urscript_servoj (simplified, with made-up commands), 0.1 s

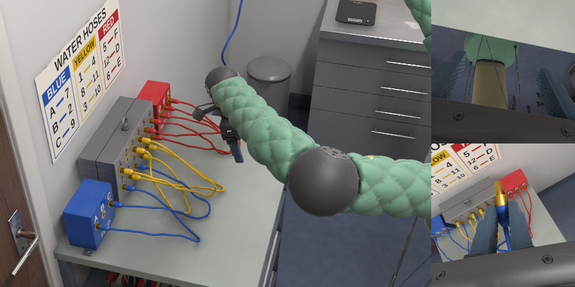R joints 138 33 -100 95 89 -96 78, 776 -134 649, 62 -24 -75, -36 -93 0, 14. L joints 123 37 -118 109 -52 76 -122, 672 99 246, -24 -12 -96, -1 -99 12, 85. Torso joints 630. Base. Camera 501 1300 1238, 15 -76 -63, -98 -20 1
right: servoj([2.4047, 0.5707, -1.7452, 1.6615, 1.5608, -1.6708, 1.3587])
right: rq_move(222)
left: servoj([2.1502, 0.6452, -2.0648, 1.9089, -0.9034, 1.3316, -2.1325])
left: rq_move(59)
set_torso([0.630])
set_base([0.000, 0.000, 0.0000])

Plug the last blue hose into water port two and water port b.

right: servoj([2.3860, 0.5485, -1.7425, 1.7139, 1.5497, -1.6685, 1.4348])
right: rq_move(255)
left: servoj([2.0516, 0.5458, -2.0622, 1.7596, -0.7514, 1.3980, -2.0753])
left: rq_move(57)
set_torso([0.629])
set_base([0.000, 0.000, -0.0004])
